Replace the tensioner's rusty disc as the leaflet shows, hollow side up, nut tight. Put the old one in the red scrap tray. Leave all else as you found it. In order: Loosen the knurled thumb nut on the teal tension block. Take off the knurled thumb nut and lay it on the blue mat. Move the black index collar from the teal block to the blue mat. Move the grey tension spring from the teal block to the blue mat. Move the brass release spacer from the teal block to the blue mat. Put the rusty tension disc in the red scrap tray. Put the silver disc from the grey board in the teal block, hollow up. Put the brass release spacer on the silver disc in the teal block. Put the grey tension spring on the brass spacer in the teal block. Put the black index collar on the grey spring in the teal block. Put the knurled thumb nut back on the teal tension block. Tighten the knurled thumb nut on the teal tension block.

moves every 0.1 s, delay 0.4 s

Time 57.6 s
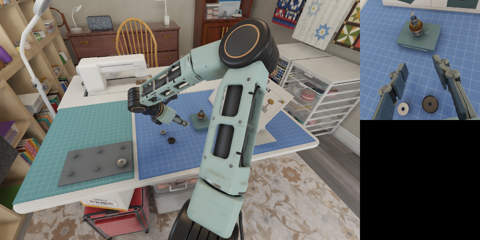C542 R502631395549574546569500427052e534532330

R527493522501500499500e510504498
R518501515
R510507508
R504505504
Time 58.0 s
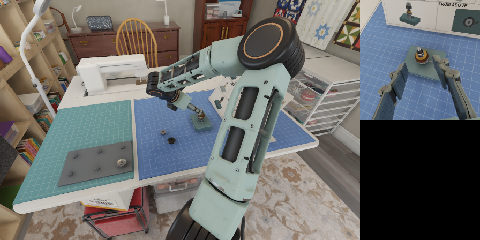C542 R517624408550573547568500427052e542530326

hold
hold
hold
R500506500500500500480
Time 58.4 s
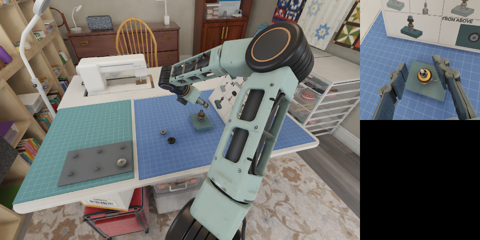C542 R525623415550573547568500427052e545532326

R500511500
R499516500
R499518500
R500517500e503510509
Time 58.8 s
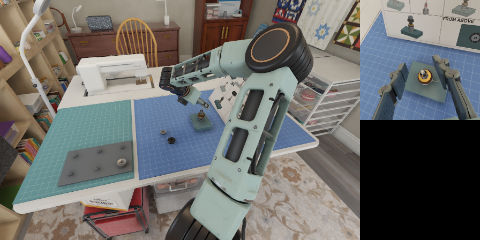C542 R526624415550572547568500427052e545533326

R500514499
hold
R499502500
hold
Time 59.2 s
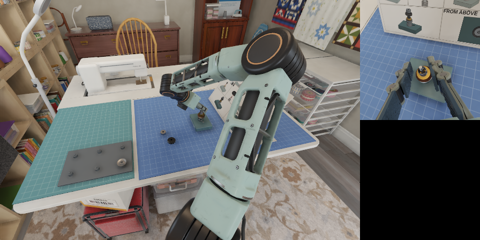C542 R525631415550572547568500427032e545535329

hold
R500500500500500500478
hold
hold
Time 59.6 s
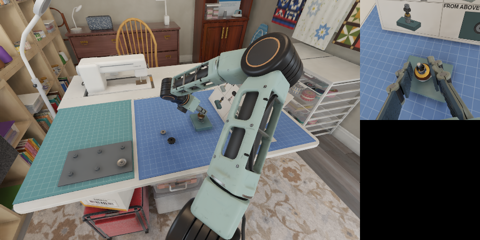C542 R525634415550572547568500427032e546537331

hold
hold
hold
R500500500500500500493
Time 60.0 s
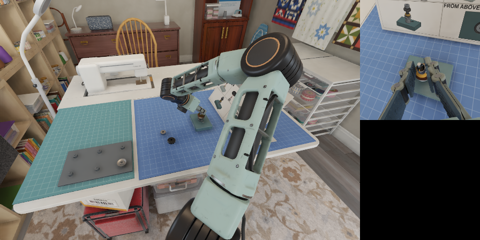C542 R525634415550572547568500427017e546538331

hold
hold
hold
hold
R500495500
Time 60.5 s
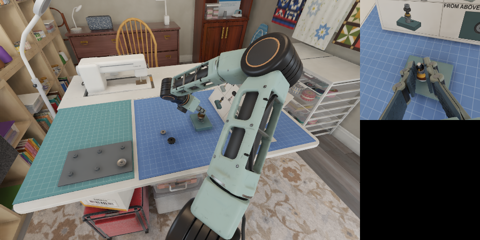C542 R525634415550572547568500427016e546538331

R500489500
R500485499
R500483500
R500482500e500493492
R499483500e500494493
R488487497e494495498
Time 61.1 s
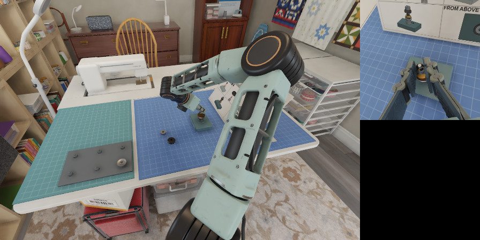C542 R525632415550572547568500427016e545536330

R474494494e487498505
R461505491e481503514
R455514490e477509521
R452520489e474513524
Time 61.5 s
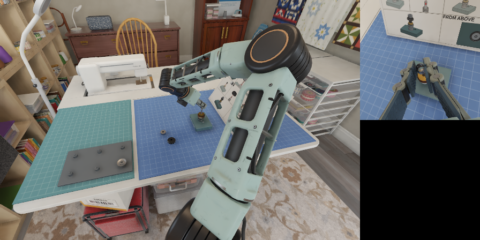C542 R525624415550572547568500427016e545533326

R454523489e472516525
R460529490e474519525
R466536492500500501500e476523525
R477537495e482523521
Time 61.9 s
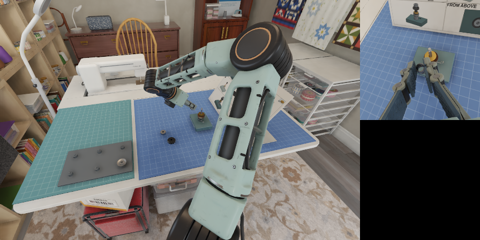C542 R510625411550572547568500427016e537534331

R488534498e489521516
R496526499e495516511
R499516500
R500507500
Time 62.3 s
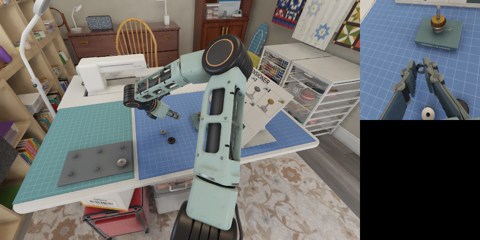C542 R492638407551572547568500427016e525542343

R500502500
hold
hold
R500500500500500500526
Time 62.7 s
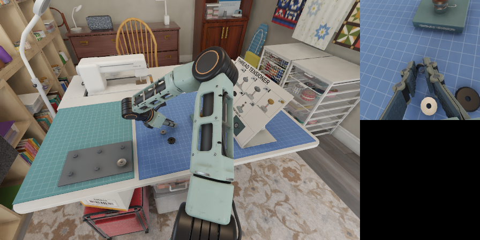C542 R489650406551572547568500427016e522550348

hold
hold
hold
hold
hold
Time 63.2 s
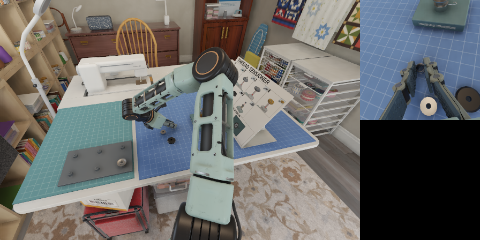C542 R489650406550572547568500427016e522550348

R500499500
R500497500
R500495500
R500491500
R501486500
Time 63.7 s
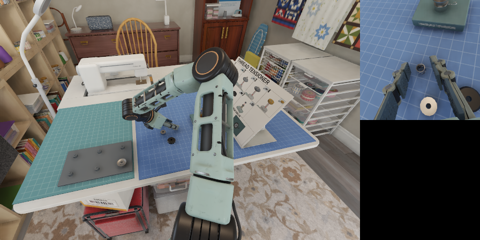C542 R489650406550572547568500427042e522550348

R505477501e507488491
R511470502e512483486
R521468505e517480481
R530469507e522480478
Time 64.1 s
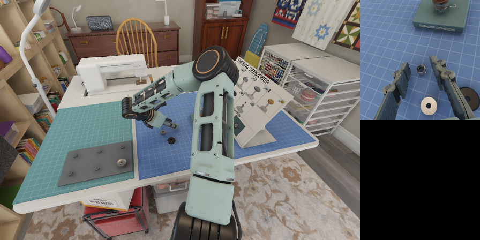C542 R489648406550573547568500427042e522548347

R537474508e524482478
R539478509e524485478
R540481510499500500500e523488479
R541482510e521489480
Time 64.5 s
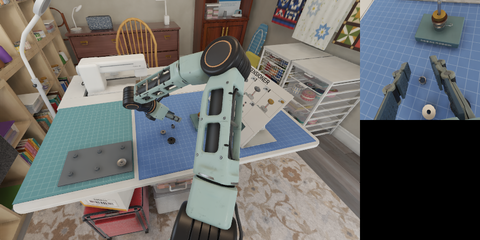C542 R494636407550572547568500427042e527541341

R537487509e518492483
R531493507e515497487
R522500505
R513505503
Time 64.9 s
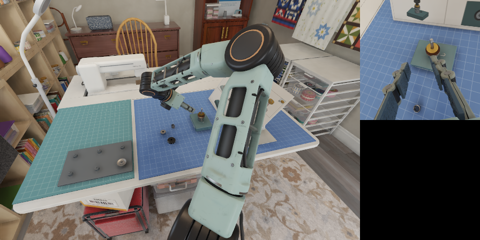C542 R511625411550573547568500427042e538534331

R505505502
R501502500
hold
hold
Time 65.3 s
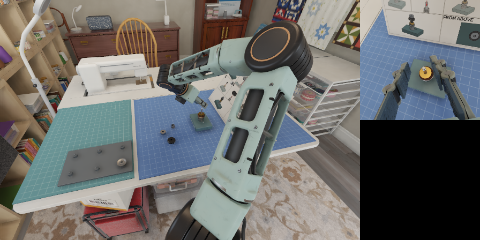C542 R524622415550573547568500427042e545532325

R500507500500500500505
R500515500
R500521501
R500522501500500500497e502512512
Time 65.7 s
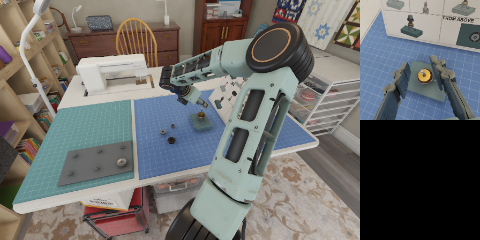C542 R525623415550573547568500427042e545532326

R500520500e503512511
R500517500
R500510500
hold
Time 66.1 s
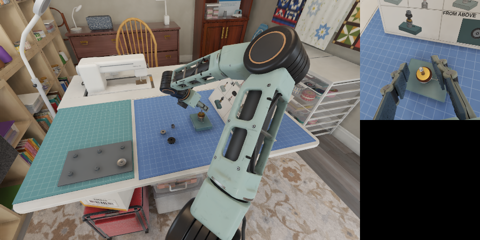C542 R525629415550573547568500427047e545535328

hold
hold
hold
hold
